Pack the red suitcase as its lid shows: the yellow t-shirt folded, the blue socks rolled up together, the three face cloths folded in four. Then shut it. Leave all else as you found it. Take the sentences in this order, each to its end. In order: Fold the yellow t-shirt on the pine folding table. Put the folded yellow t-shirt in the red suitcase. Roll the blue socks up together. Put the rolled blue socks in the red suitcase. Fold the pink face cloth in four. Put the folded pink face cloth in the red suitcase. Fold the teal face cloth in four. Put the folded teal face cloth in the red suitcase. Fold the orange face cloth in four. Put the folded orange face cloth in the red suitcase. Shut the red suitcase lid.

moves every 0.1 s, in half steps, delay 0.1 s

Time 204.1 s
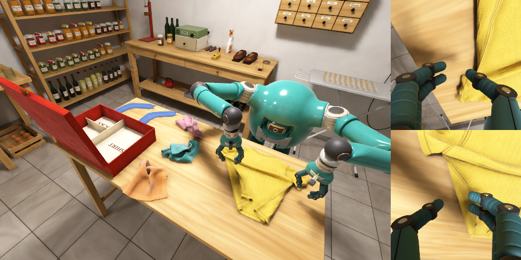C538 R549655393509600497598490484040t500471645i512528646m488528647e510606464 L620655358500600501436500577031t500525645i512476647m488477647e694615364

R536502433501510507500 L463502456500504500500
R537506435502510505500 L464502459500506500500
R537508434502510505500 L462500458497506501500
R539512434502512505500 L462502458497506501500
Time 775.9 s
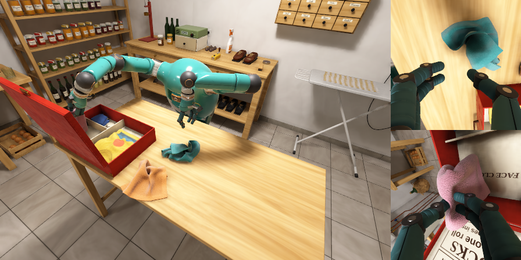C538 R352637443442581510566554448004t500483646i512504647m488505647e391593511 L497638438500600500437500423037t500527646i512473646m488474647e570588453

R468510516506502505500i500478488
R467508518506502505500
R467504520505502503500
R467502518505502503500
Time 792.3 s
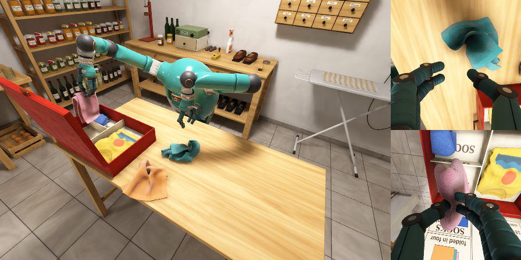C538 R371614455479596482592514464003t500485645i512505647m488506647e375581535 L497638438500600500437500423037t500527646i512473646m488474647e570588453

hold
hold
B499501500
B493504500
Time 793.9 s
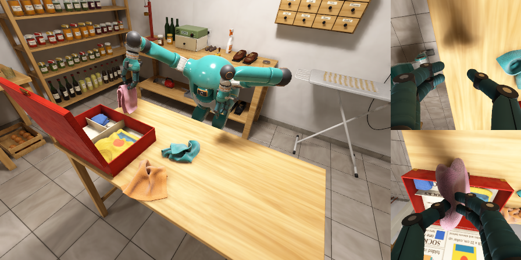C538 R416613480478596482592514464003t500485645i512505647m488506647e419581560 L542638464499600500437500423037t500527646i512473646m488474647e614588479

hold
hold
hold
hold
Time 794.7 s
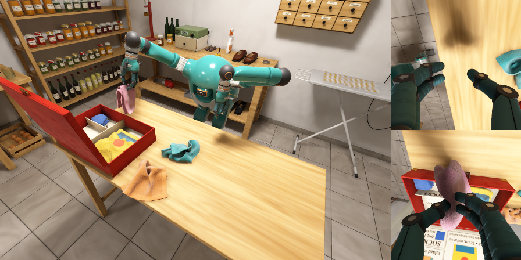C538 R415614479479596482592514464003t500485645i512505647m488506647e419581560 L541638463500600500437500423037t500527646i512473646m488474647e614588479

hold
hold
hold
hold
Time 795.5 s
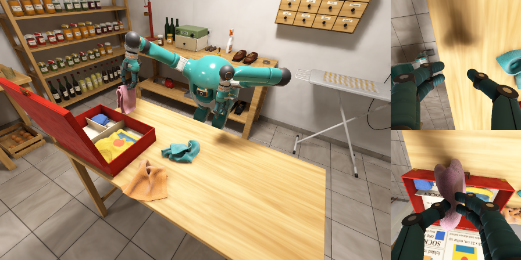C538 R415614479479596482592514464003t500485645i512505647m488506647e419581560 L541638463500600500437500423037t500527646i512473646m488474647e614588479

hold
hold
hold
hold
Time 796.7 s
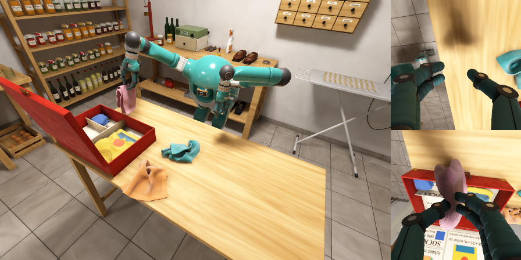C538 R415614479479596482592514464003t500485645i512505647m488506647e419581560 L541638463500600500437500423037t500527646i512473646m488474647e614588479

hold
hold
hold
R510498502501494498500 L499498497504498506500t500494500i500505500m500505500
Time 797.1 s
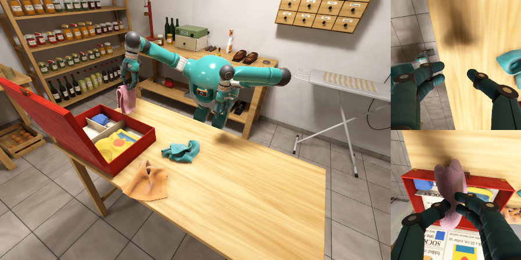C538 R415614479479596482592514464003t500485645i512505647m488506647e419581560 L541638463500600500437500423037t500527646i512473646m488474647e614588479

R520498505502486496500 L497498496508498512500
R529496505504480497500 L497498496512496517500i500505500m500505500
R533496504504476495500 L495498496515496520500t500497499i500502500m500502500
R537496506503474493500 L494498495516496523500t500493498i500505499m500505499
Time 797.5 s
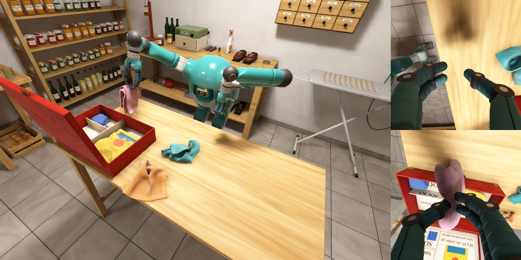C538 R420613480483597482596512474003t500485645i512505647m488506647e419581560 L540637463490599507438500421026t500522646i512478646m488479647e616590479

R534498507503474493500 L493498497516496523500t500499500i500501500m500501500
R535498505504474495500 L490498498516494523500t500502500
R535496505504474495500 L489500499518494524500t500503501
R537496506505474494500 L487500499516496523500
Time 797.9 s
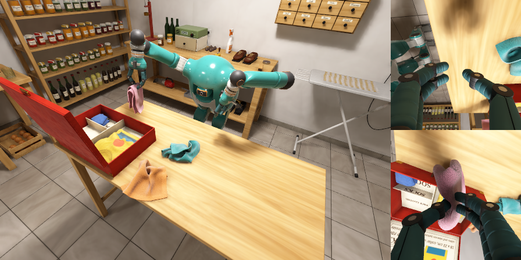C538 R429613482491598482600508496003t500485645i512505647m488506647e419582560 L538637463471594520442499419023t500521645i512480646m488481646e622594481

R535496505503474493500 L487500499516496523500
R536498503503474493500e506496496 L487500500516496523500
R535496505504474495500 L487500500516494523500
R535496505504474495500 L486500502516494523500
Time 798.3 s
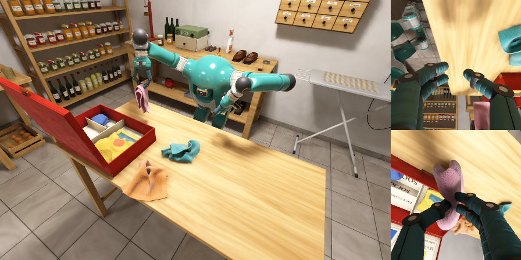C538 R435612483498599484599504512003t500485645i512505647m488506647e419582559 L535637463457586528444499417024t500521646i512480646m488480646e624596482

R535496505503474493500 L484500501516496523500
R533498504502472496500 L483502503516496523500
R536498503500472500500 L480502504514496522500
R536496503498472504500 L480502506512498521500
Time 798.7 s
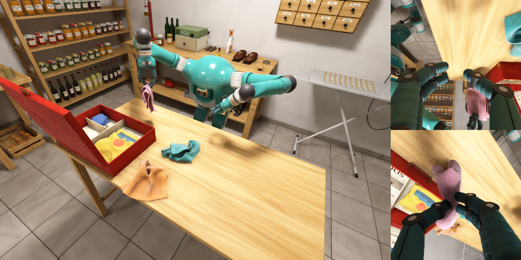C538 R443611484504599486595500532003t500485645i512505647m488506647e421582558 L531637464443574536447500415024t500521646i512480646m488480646e627599483

R535496505500472504500 L477504507512498521500
R533496504498472504500 L474504508512498521500
R534496503498472504500 L472502509514498522500
R533496504499472502500e509492495 L470502512514498522500
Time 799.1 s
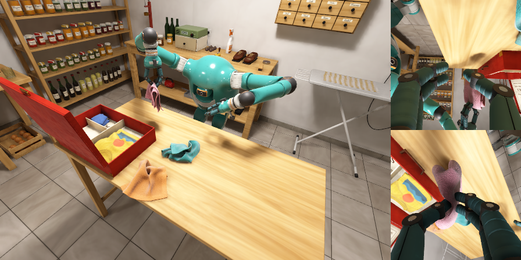C538 R452610485504599486585504552003t500485645i512505647m488505647e422581556 L524637466430558542448500415024t500521646i512480646m488480646e627601482

R535496505499472502500 L467504513512498521500
R535498505498472504500 L465504514512498521500
R534498503498472504500 L464504516512498521500e489502490
R534498503500470504500 L463504518514498522500
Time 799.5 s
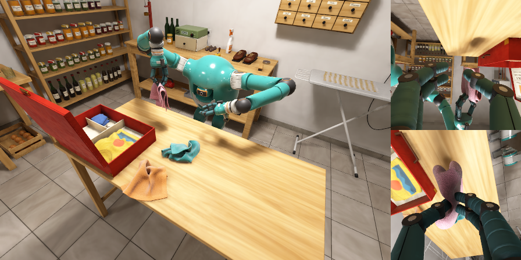C538 R458610486504599486574506567003t500485645i512505647m488505647e424580555 L518637469423544546449500414024t500521646i512480646m488480646e626602481

R533496504500470504500 L461504517513498524500
R533496504499472502500 L458506518512498521500
R534496503499474502500 L460504519512498521500
R528500502499478502500 L466504517509498518500
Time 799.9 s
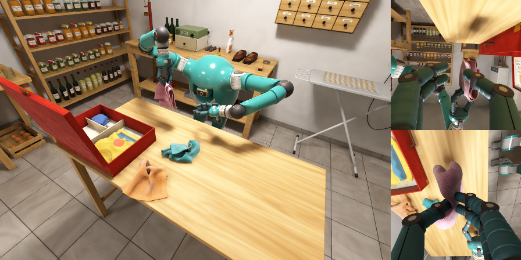C538 R466609486505599487558507581003t500485645i512505647m488505647e426580552 L509638473417526548450500414024t500521646i512480646m488480646e623604478

R519498502499484502500 L475504511508498512500
R508498502499490502500 L486500507
L496500503
R500500500
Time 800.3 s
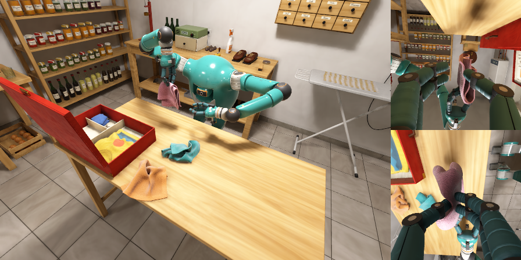C538 R469609486505599487549509586003t500485645i512505647m488505647e428580551 L504638475414518549451500413024t500521646i512480646m488480646e620606475

hold
hold
hold
hold
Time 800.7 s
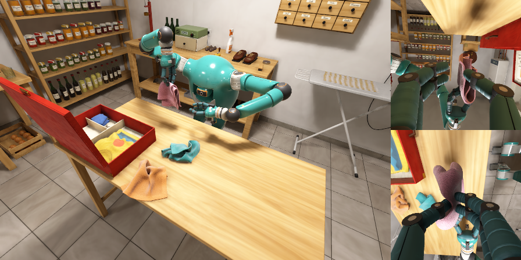C538 R469609486505599487550509586003t500485645i512505647m488505647e428580551 L504638475414518549451500413024t500521646i512480646m488480646e620606475

hold
hold
hold
hold
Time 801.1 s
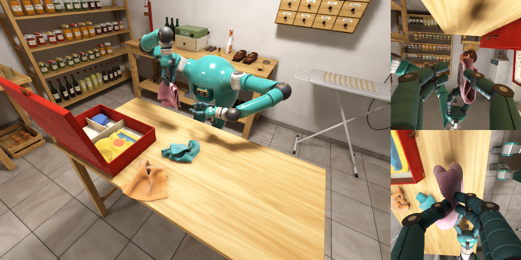C538 R469609486505599487550509586003t500485645i512505647m488505647e428580551 L504638475414518549451500413024t500521646i512480646m488480646e620606475

hold
L493500501501500503500t500499500
L485498504503500504500t500496499i500502500m500503500
L479498508504500506500t500498500m500502500
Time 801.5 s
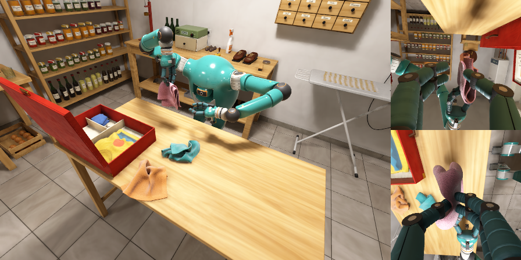C538 R469609486505599487550509586003t500485645i512505647m488505647e428580551 L504638475414517549451500413023t500520646i512480646m488480646e620607475

L474496508504500506500t500496499i500503499m500503499
L473498510504500506500t500501500i500501500m500500501
L473496510504500506500m500499500e481502489
L473498510504500506500e481502489
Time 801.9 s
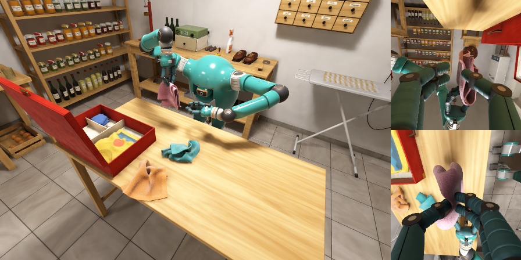C538 R469609486505599487550509586003t500485645i512505647m488505647e428580551 L498637477414511549450500413019t500518645i512482646m488482647e616608473

L473498512504500506500
L474498512502500505500
L474498512502498505500
L474498512502498505500
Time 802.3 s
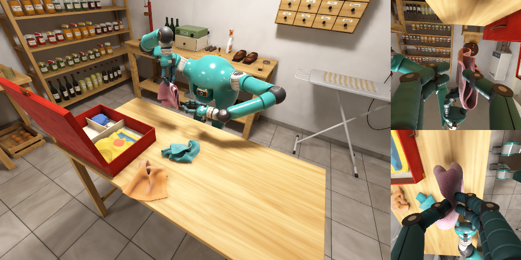C538 R469609486505599487550509586003t500485645i512505647m488505647e428580551 L492636480413506549451500413021t500519645i512482646m488482646e611610470

L474500512503500504500
L474500512
L476500513
L482500511
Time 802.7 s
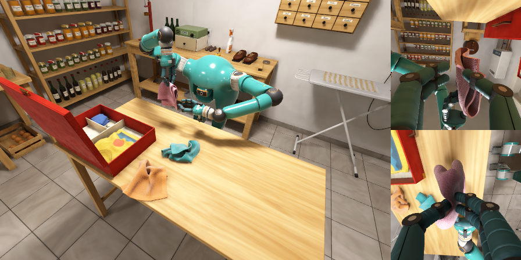C538 R469609486505599487550509586003t500485645i512505647m488505647e428580551 L487636482413504549451500413021t500519645i512482646m488482646e608611468

L487500509
L491500505
hold
hold
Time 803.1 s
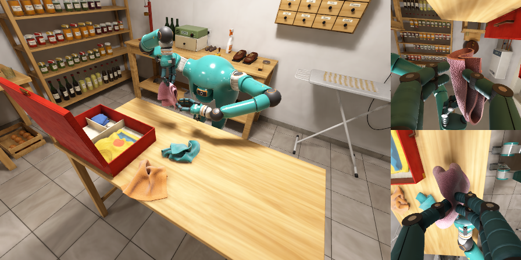C538 R469609486505599487550509586003t500485645i512505647m488505647e428580551 L484636484413504549451500413021t500519645i512482646m488482646e605612467

hold
hold
hold
hold
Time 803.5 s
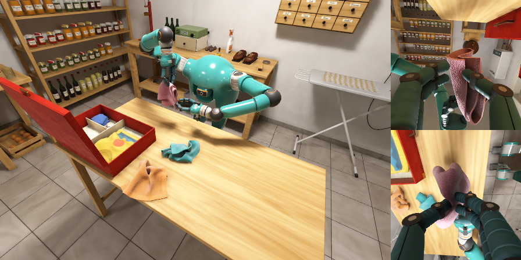C538 R469609486505599487550509586003t500485645i512505647m488505647e428580551 L484636483413504549451500413021t500519645i512482646m488482646e605612467

hold
hold
hold
hold
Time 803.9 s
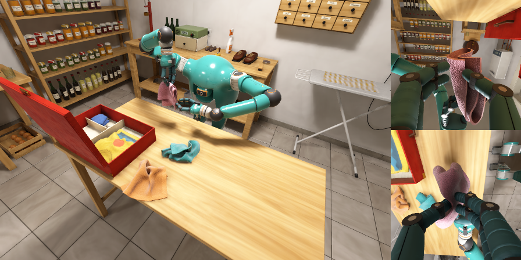C538 R469609486505599487550509586003t500485645i512505647m488505647e428580551 L484636483413504549451500413021t500519645i512482646m488482646e605612467

hold
hold
hold
hold
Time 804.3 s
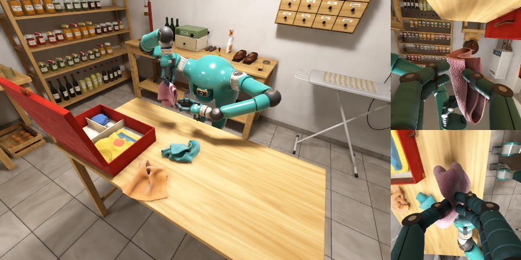C538 R469609486505599487550509586003t500485645i512505647m488505647e428580551 L484636483413504549451500413021t500519645i512482646m488482646e605612467

hold
L502500496
L503500493
L505500489
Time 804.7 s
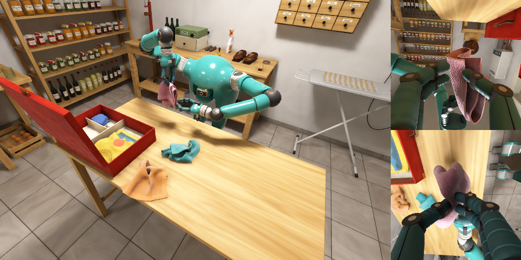C538 R469609486505599487550509586003t500485645i512505647m488505647e428580551 L484636483413504549451500413021t500519645i512482646m488482646e606612467

L506500487
L508502488
L509502491
L510502489
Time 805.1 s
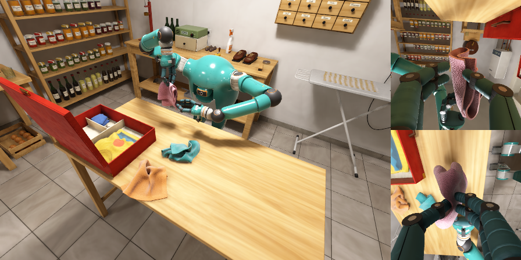C538 R469609486505599487550509586003t500485645i512505647m488505647e428580551 L486636481413504549451500413021t500519645i512482646m488482646e606612467

L508500488
L506500492
L506500496
L504500497
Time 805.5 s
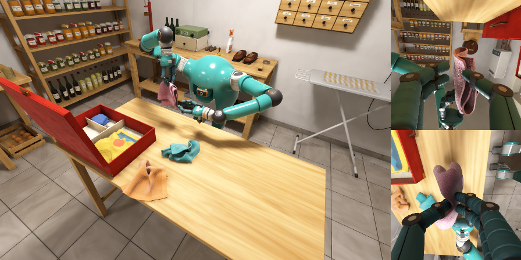C538 R469609486505599487550509586003t500485645i512505647m488505647e428580551 L488636479413504549451500413021t500519645i512482646m488482646e608612468

hold
hold
hold
hold
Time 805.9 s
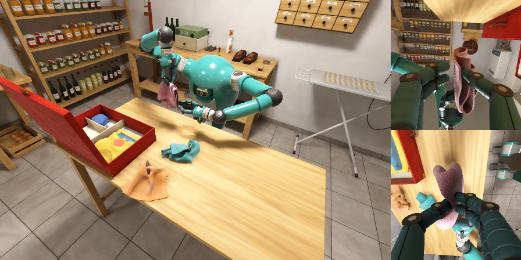C538 R469609486505599487550509586003t500485645i512505647m488505647e428580551 L488636478413504549451500413021t500519645i512482646m488482646e608612468

hold
hold
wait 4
L496500500
L491498500
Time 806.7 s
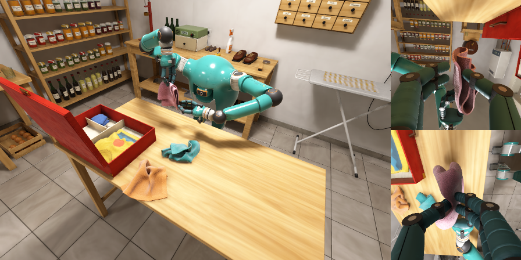C538 R469609486505599487550509586003t500485645i512505647m488505647e428580551 L488636478413504549451500413021t500519645i512482646m488482646e608612468

L488496503e488494497
L488494508e490492498
L487496509
L487496509
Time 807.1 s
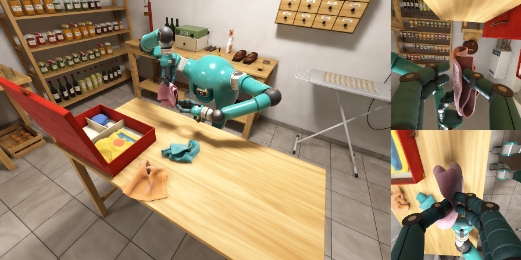C538 R469609486505599487550509586003t500485645i512505647m488505647e428580551 L485635479413504549451500413021t500519645i512482646m488482646e606611467

L488498508
L490500507
hold
hold
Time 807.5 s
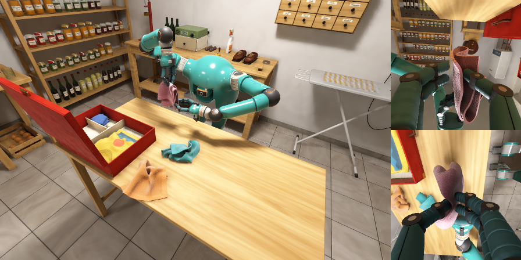C538 R469609486505599487550509586003t500485645i512505647m488505647e428580551 L483635481413504549451500413021t500519645i512482646m488482646e604611466

hold
hold
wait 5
Lt500496500i500504500m500504500
L499498502
